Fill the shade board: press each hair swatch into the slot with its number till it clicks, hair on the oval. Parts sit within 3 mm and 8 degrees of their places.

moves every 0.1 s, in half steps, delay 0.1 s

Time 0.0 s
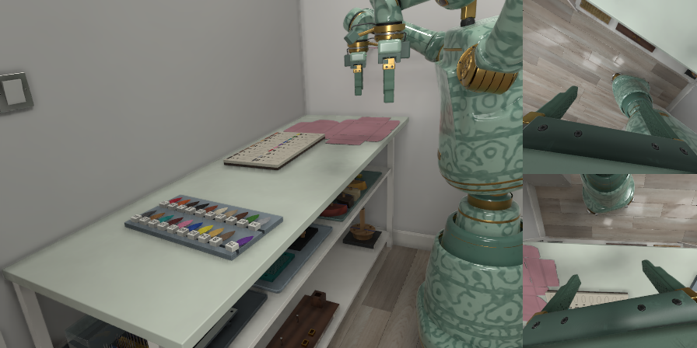C519 R576555590500600499473499404110e609500654 L570543487499600499527501596110e620483435

hold
R500506500 L500506500e507494510
R499520501e493522504 L499520501e509496519
R499538501e489536505 L499538501e494534503
R499550501499500499500e484546507 L496550498e485560487
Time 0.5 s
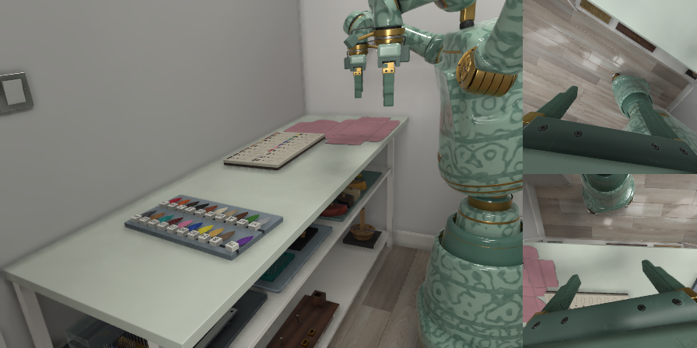C519 R576560590500600499474499404110e607504655 L570547487499600499527501596110e620485437

R499550499e483548508 L490554498499500499500e480560491
R500546500500500500500e484548507 L487554501499500496500e477548502
R503542500e484546507 L489552505499500496500e474544508
R503530500e486538505 L490542504499498496500e481540507
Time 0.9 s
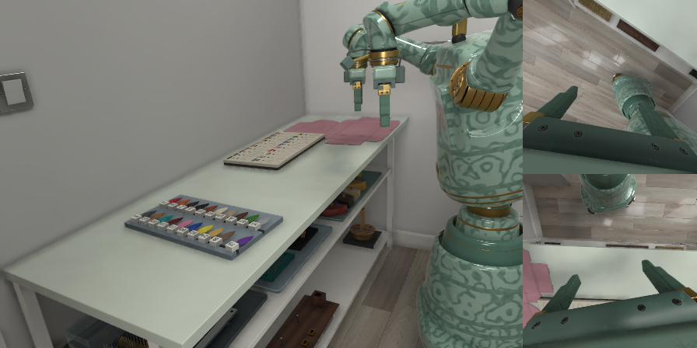C519 R575570590500600499473499404110e604514657 L567559487502600499527501596110e616496436

R504512499501500501500e493524504 L496522501e493528507
hold
L503498500
hold
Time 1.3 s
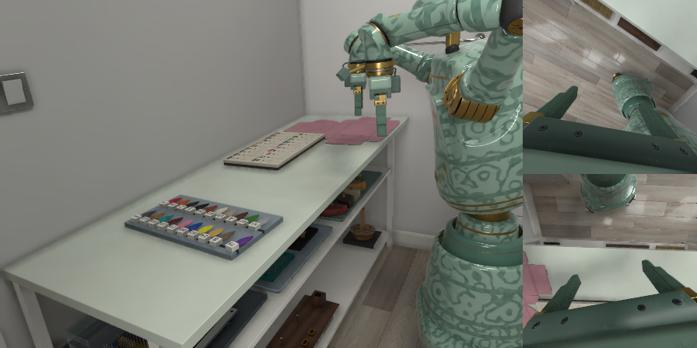C519 R576572590500600499473499404110e603517657 L566562487503600498526501597110e615500437

hold
hold
B501501501
B503503503
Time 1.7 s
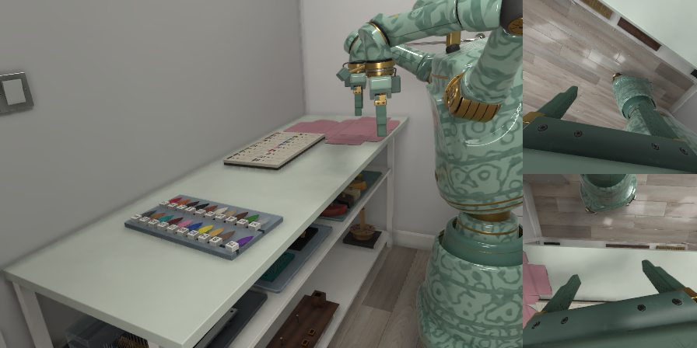C519 R576572589500600499473499404110e603517657 L566562487503600498526501597110e615500437

B505507505
B508510508
B510513510
B512515513
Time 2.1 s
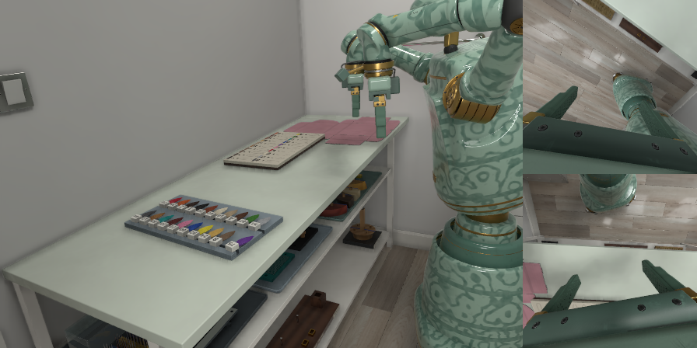C519 R571572584500600499476499403110e596517652 L563562482503600498524501597110e613500433

B514518515
B516521517
B518523519
B519525521
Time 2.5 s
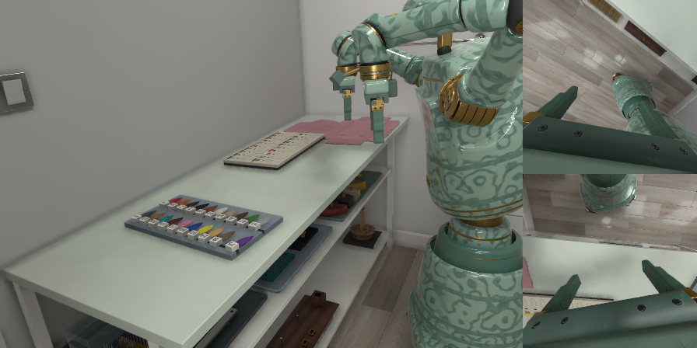C519 R560572573500600499480499402110e583517642 L558562470503600498519501598110e610500423

B521528523
B523530524
B524531526
B525533527
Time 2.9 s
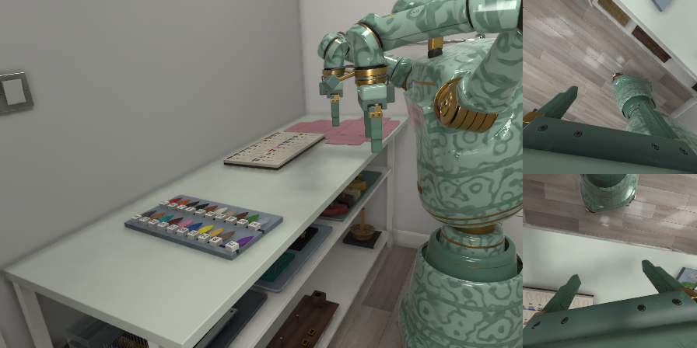C519 R546572556500600499487499401110e564517626 L551562453503600499512501599110e607500410

B526534527
B527535528
B527535529
B527536530
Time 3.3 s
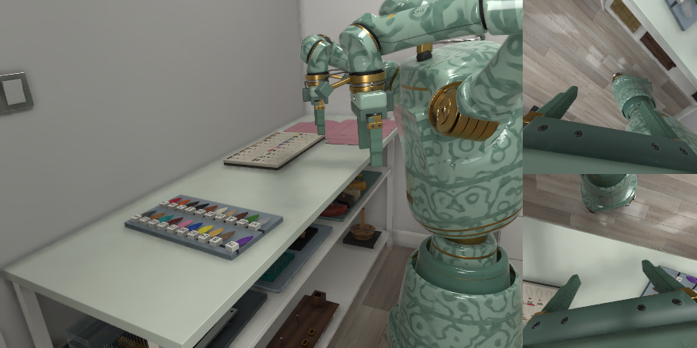C519 R531572534500600499496499400110e543517606 L545562432503600499504501600110e604500394

B527537530
B528537530
B528536529
B527535529
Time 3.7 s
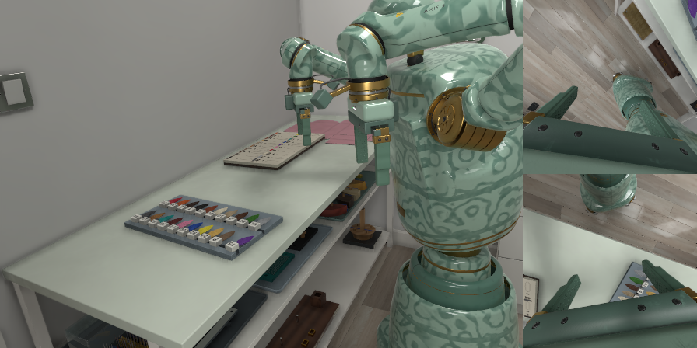C519 R518572509500600499504499400110e523517582 L540562409503600499495501600110e602500377

B526535528
B526534528
B524532526
B523530525
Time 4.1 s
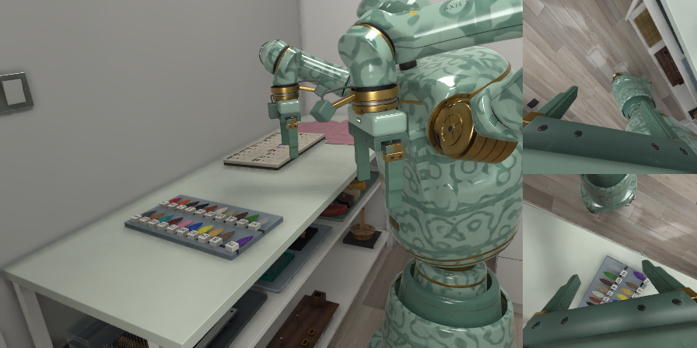C519 R507572486500600499513499401110e506517559 L538562388503600499487501599110e602500360

B522528523
B521527522
B519525520
B517522518
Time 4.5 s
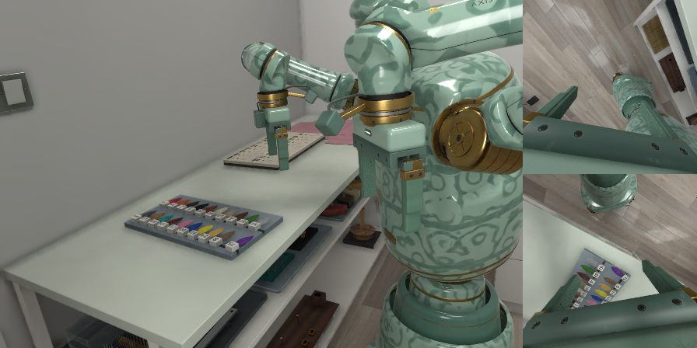C519 R500572467500600499519499402110e494517539 L537562371503600500480501598110e603500348

R503498503 B515520517
B513517514
B511514512
B509511509
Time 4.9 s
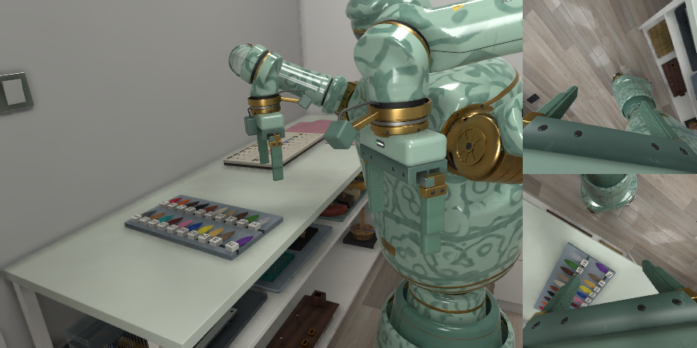C519 R496572454500600499523499403110e487517526 L537562360503600500476501597110e604500339

B507508507
B505505504
hold
hold
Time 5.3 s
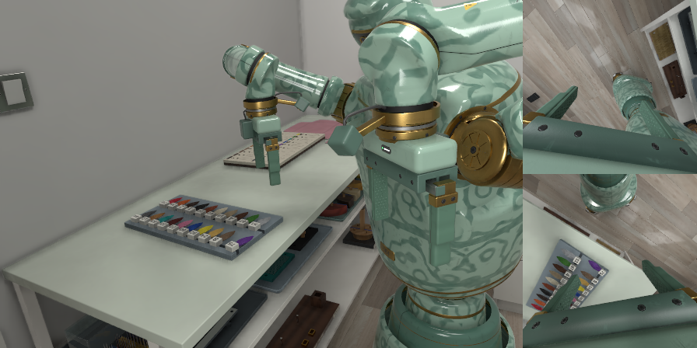C519 R495572450500600499525499403110e485517522 L537562356503600500475501597110e604500336

hold
hold
hold
R493502510500508500460
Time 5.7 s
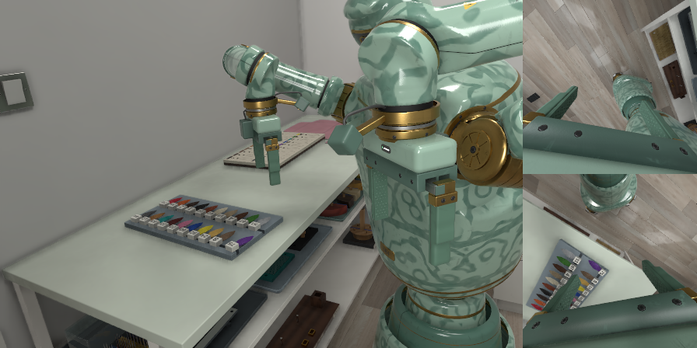C519 R495572450500600499525499403110e485517522 L537562356503600500475501597110e604500336

R481508524499518499460
R464516543499534496460
R446522562500550494460
R434528576500564494464
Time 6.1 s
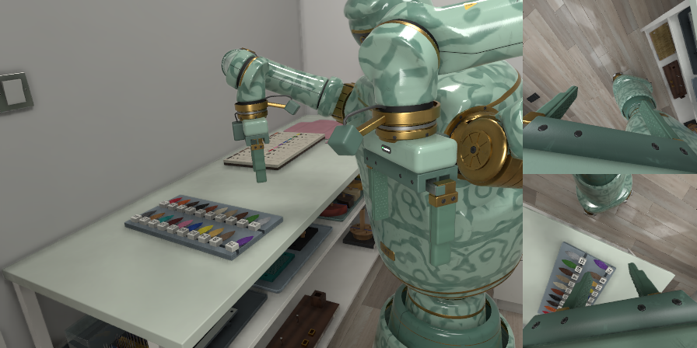C519 R487575458503600499501499400035e486521531 L537562356503600500475501597110e604500336

R429530584499570493500
R424532589499572493500
R423532587497572494500
R423532584497572494500
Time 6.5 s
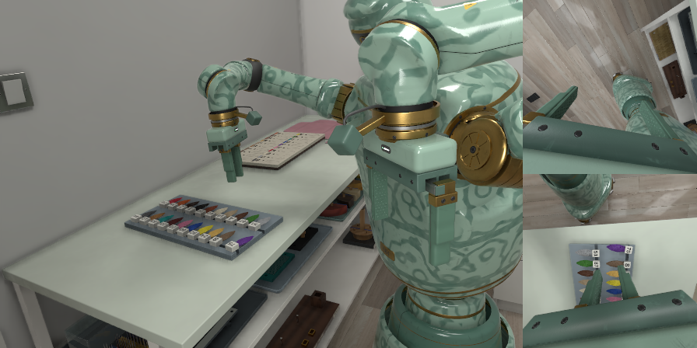C519 R471582477507600495451499413029e490529548 L537562356503600500475501597110e604500336

R421532586497572494500
R420532584496574496500
R420534584494574497500
R420532584493572498500
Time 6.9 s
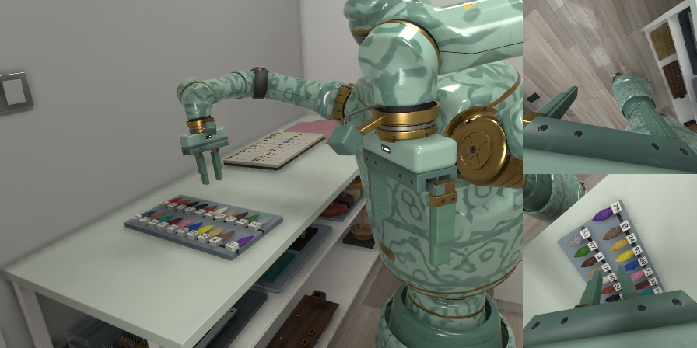C519 R455590495507599488413500450029e495537559 L537562356503600500475501597110e604500336

R419532586493572498500
R417532584493572498500
R416532586493572501500
R414530584493572501500
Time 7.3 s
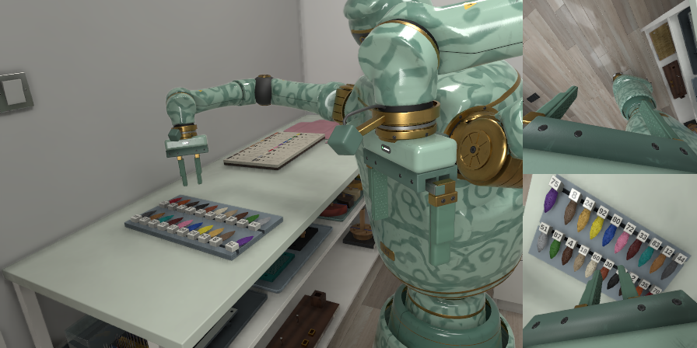C519 R438597513500598481400500501029e498543564 L537562356503600500475501597110e604500336

R416530586494572503500
R420528579494566503500
R430524569494560506500
R448516550496544504500
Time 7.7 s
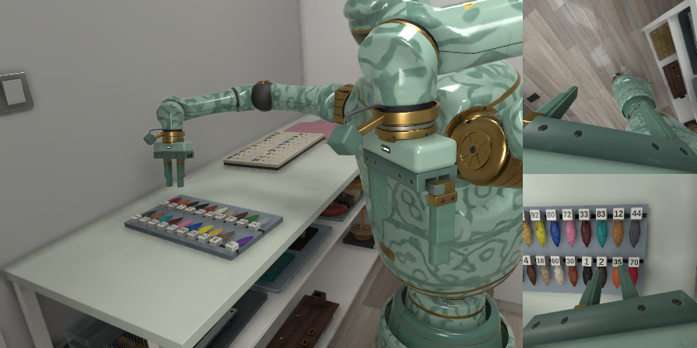C519 R422603530489597479412501548029e497547563 L537562357503600500475501597110e604500336

R468510530497526503500
R484504512500512503500
R494500503
hold
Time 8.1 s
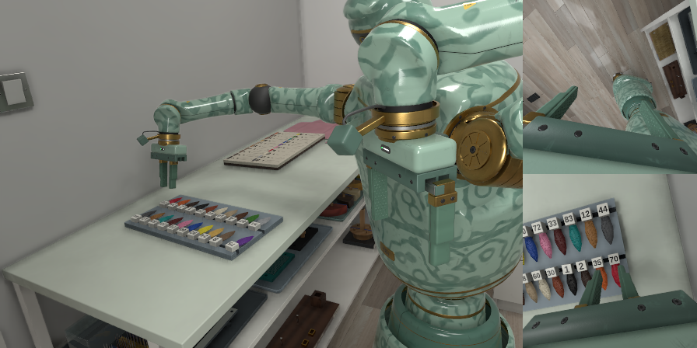C519 R418605535486597480419500558029e496548562 L537562356503600500475501597110e604500336

hold
hold
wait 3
R494508497
R487518493
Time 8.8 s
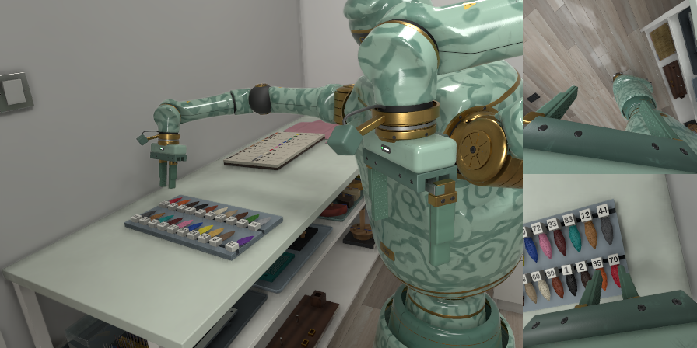C519 R417606534485597480419500558029e495548561 L537562357503600500475501597110e604500336

R479532490
R478542488
R485542493
R494536497
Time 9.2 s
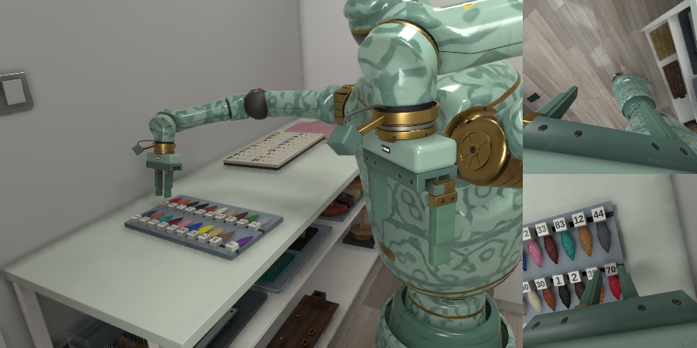C519 R413614532486597480419500558029e492552556 L537562356503600500475501597110e604500336

R500526500
R500518500
R500510500
hold
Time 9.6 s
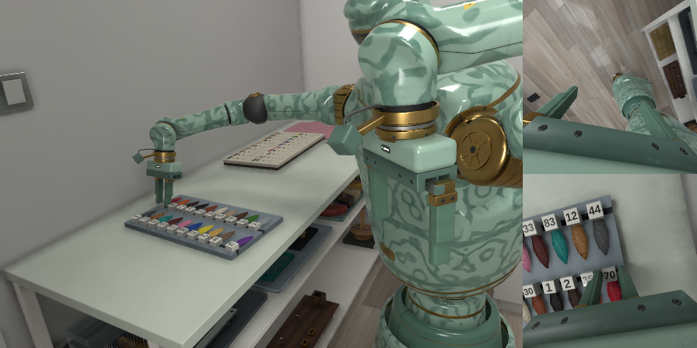C519 R413618532486597480419500558029e491554555 L537562356503600500475501597110e604500336

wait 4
R501498501
hold
hold
hold
R500498500500500500471
hold
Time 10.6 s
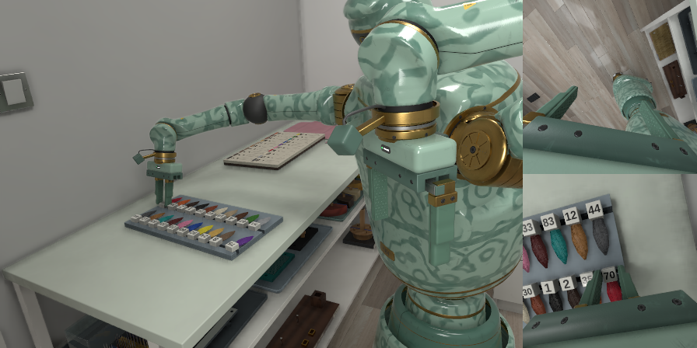C519 R413618532486597480419500558023e491554556 L537562356503600500475501597110e604500336

hold
R503498500
R503490500
R501476501
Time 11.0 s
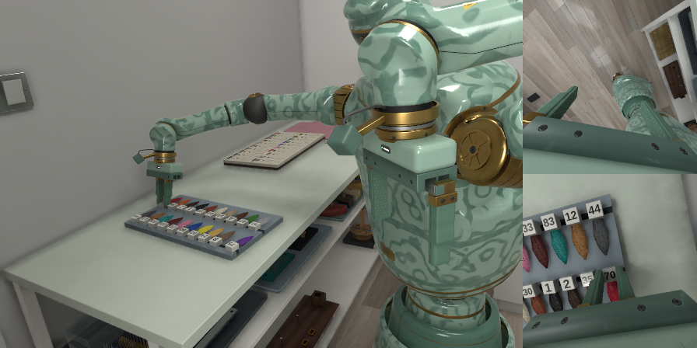C519 R413617532486597480419500558022e491553556 L537562357503600500475501597110e604500336

R507458507500502500500
R519440520499508499500
R541444543499518499500
R566472575500528500500e574482578
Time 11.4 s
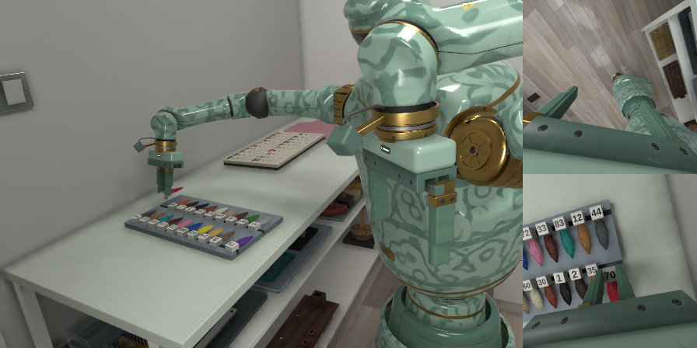C519 R417607537484597481423500563022e496549562 L537562356503600500475501597110e604500336

R582494595500536500500
R589500600499538499500
R589498600499538499500
R588498598499538499500
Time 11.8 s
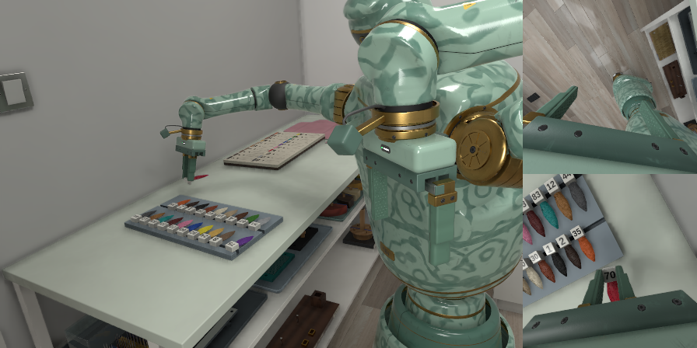C519 R434606557479597486442500582022e517549579 L537562357503600500475501597110e604500336

R588498601499540499500
R588500601499540499500
R588500601500540497500
R587498600500538497500
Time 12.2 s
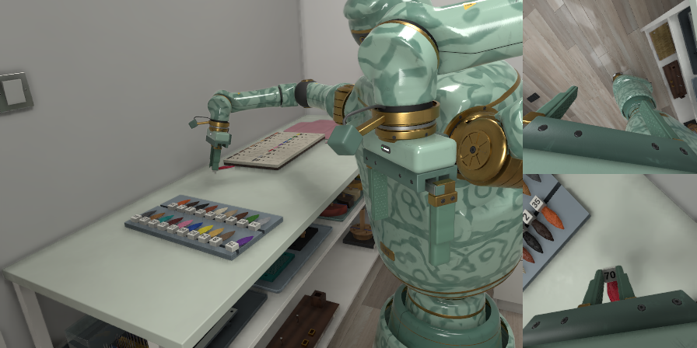C519 R453605579476597492468500595022e538551587 L537562357503600500475501597110e604500336

R588498598499538499500e590514514
R588500598500538500500e589516507
R587500600500538500500e576512502
R588498601501540499500e572506498
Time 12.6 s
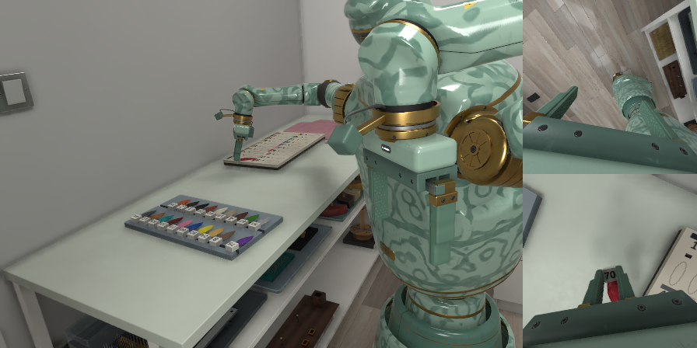C519 R472605600475597498496501600022e557554589 L537562357503600500475501597110e604500336

R588498601501540499500e567504495
R588498601500538500500e555500494
R588500601499538499500e550500491
R587500600500538500500e540502493
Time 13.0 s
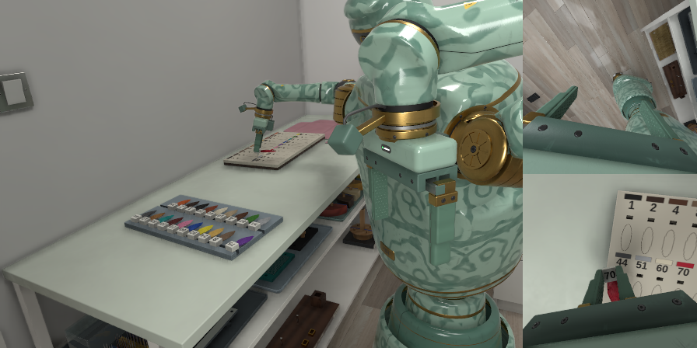C519 R491604621475597505524501597022e569554587 L537562357503600500475501597110e604500336

R582498595501538499500e531502492
R580498590501536499500e518500496
R565498574501528499500
R544498549500518500500
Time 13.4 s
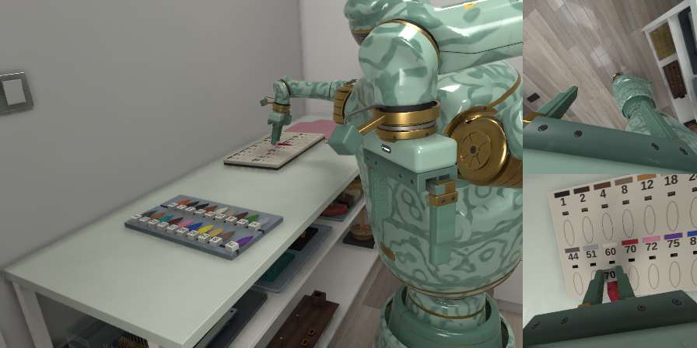C519 R507604640478597511548501588022e574554586 L537562357503600500475501597110e604500337

R522498526500510500500
R508500512
hold
hold
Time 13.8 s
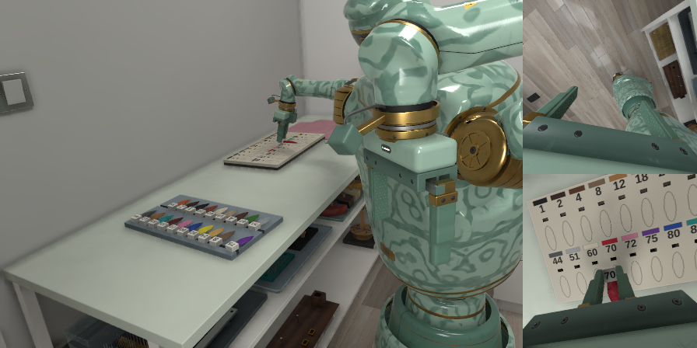C519 R510604643478597512552501586022e574554586 L537562357503600500475501597110e604500337

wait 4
R500500497
hold
hold
R500498500
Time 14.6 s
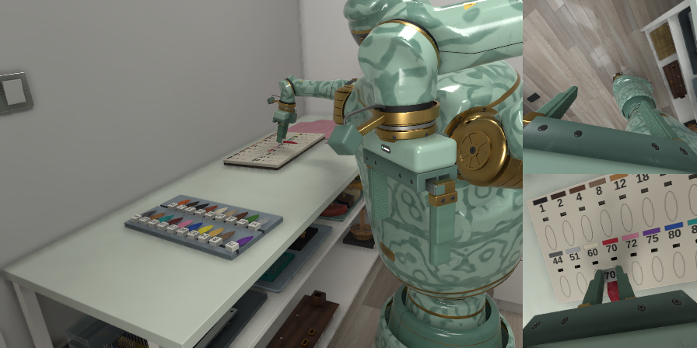C519 R510604643478597512551501586022e574554586 L537562357503600500475501597110e604500337

R499498501
R497502506501500499500
R493506513503500497500
R488512520503502497500
R482518522504502496500
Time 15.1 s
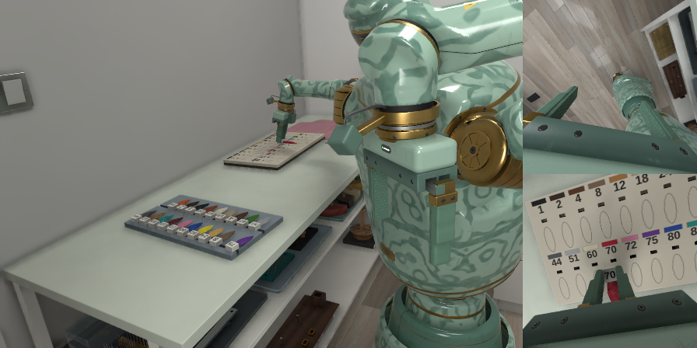C519 R509605645479597513552499586022e571554587 L537562357503600500475501597110e604500337

R487520515
R494518506
hold
hold
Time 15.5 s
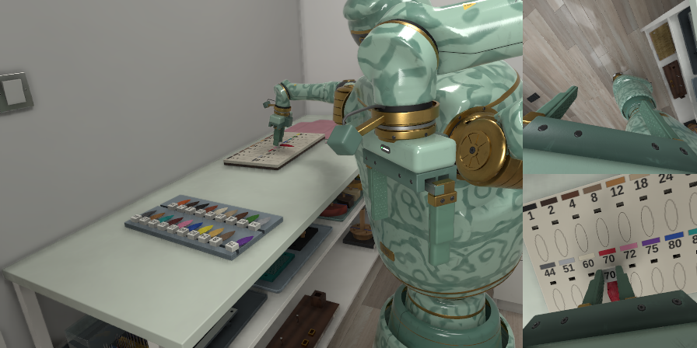C519 R507609647481597515552497585022e568555588 L537562357503600500475501597110e604500337

hold
hold
R501500501
hold
hold
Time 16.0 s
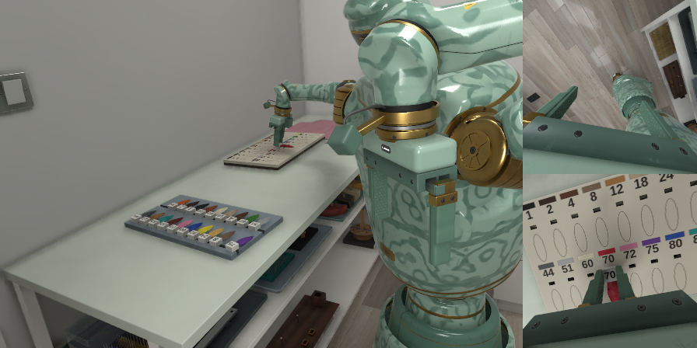C519 R507609648481597515552497585022e568555588 L537562357503600500475501597110e604500337

hold
R501502499501498501500
R503508500
R501510501499498501500
R501512501
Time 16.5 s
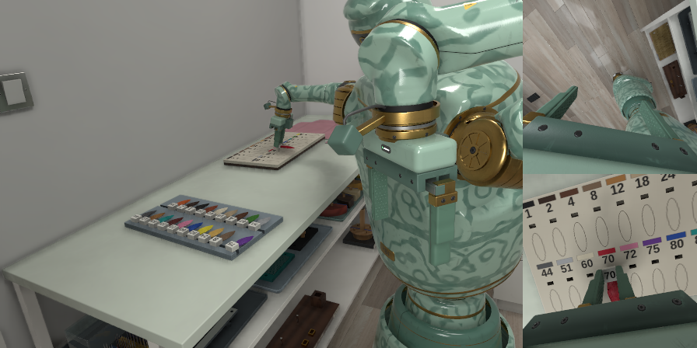C519 R507611648480597515551497586022e568555587 L537562357503600500475501597110e604500337

R500512500
R500514500
R500520500
R500526500e499518499
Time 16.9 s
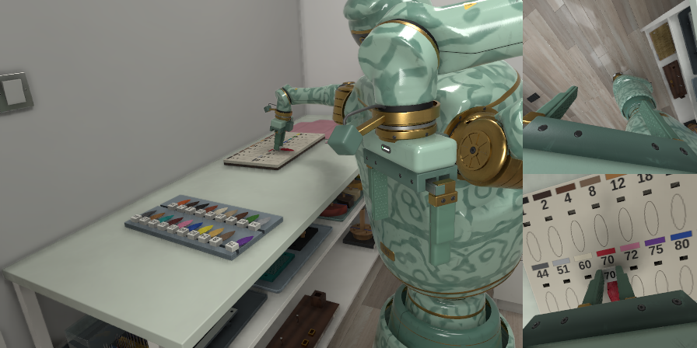C519 R507614648480597515551498586022e568556587 L537562356503600500475501597110e604500337

R501532501
R501540501
R501544501
hold
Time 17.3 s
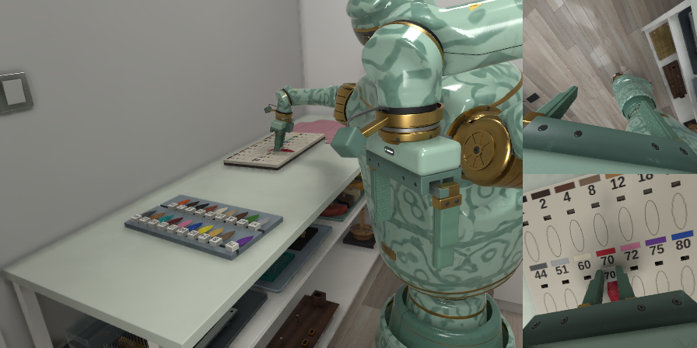C519 R507614648479597516551497586022e567558588 L538563355503600500475501597110e604499336

hold
R497508506499500499500
hold
L498498504
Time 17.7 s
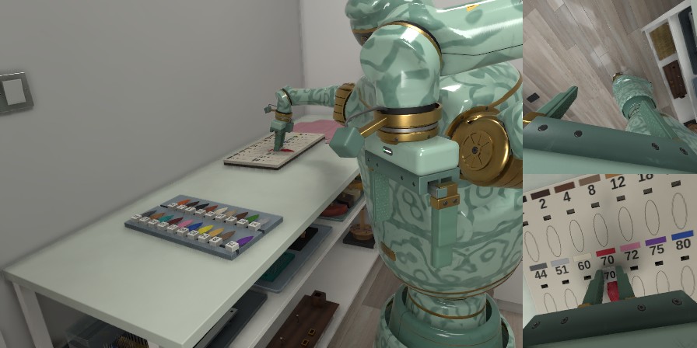C519 R507614648480597515551497586022e568557587 L537562356503600500475501597110e604500336

hold
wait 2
R500506503
R500504503
R501502501
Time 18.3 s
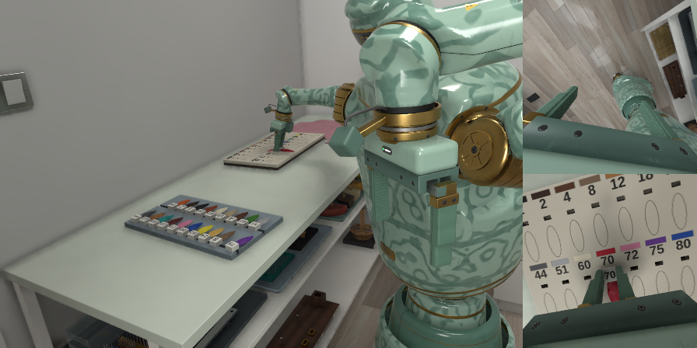C519 R507614648480597515551497586022e568557587 L537562356503600500475501597110e604500336

R500500500
L500498500
R501498499499500499500
R501494499
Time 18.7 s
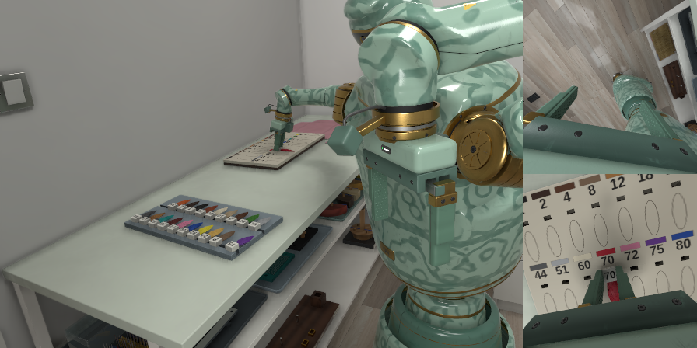C519 R507614648480597515551497586022e568557587 L537562356503600500475501597110e604500336

hold
hold
R501494499497500497510
R501494499497500497507
R503496500499500499500
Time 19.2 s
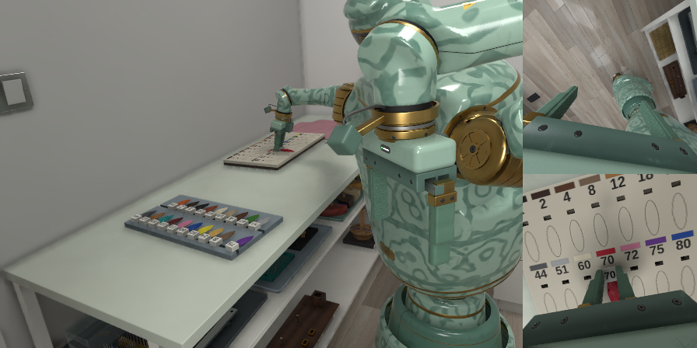C519 R507613648480597515551497586030e568556588 L537562357503600500475501597110e604500336

R501492501
R500480500
R495462489500496500500
R482450473500490503500
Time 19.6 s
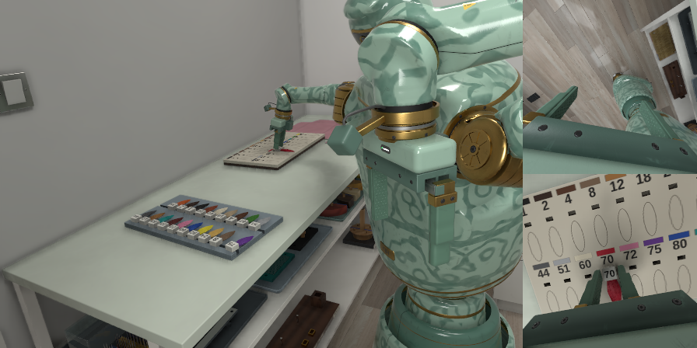C519 R507610648480597514551497586029e568554588 L537562357503600500475501597110e604500336

R462458448501480504500e516494496
R441482421503470509500e514512498
R429500405503464511500e511516497
R426504399503460511500e500514500
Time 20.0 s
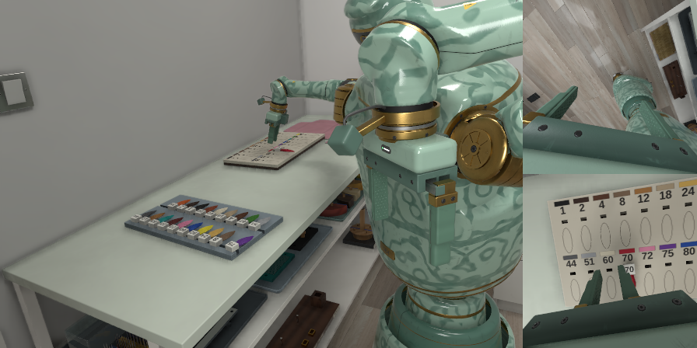C519 R497604635474596512536498593029e571555587 L537562356503600500475501597110e604499336

R425502398501460510500e490512501
R425502395501460510500e483512502
R425502395500460511500e476510504
R425502395498460510500e470510503
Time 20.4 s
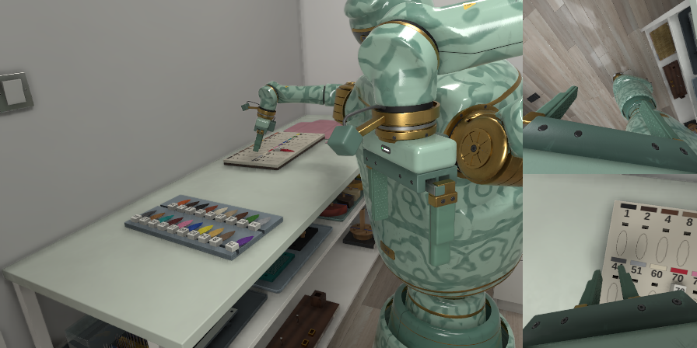C519 R481605613465594505508498600029e568557587 L537562356503600500475501597110e604499336

R426502396498460510500e460506505
R425502395497460511500e452504504
R426500396497462511500e449500504
R428500398496462510500e439494503
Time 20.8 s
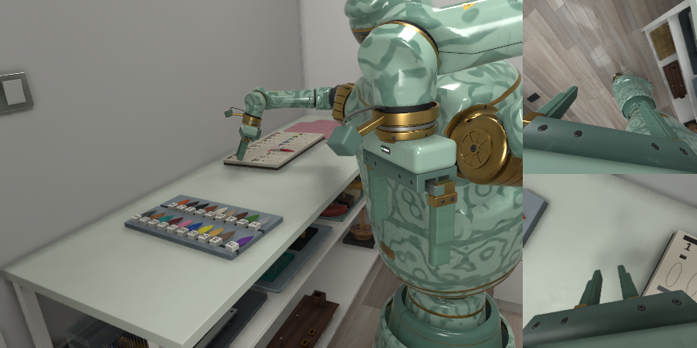C519 R465606591459591493479499598029e558558588 L537562356503600500475501597110e604500336

R428500395496460510500e432488498
R428500395496460510500e429488495
R429498396496462510500
R429500396494462508500
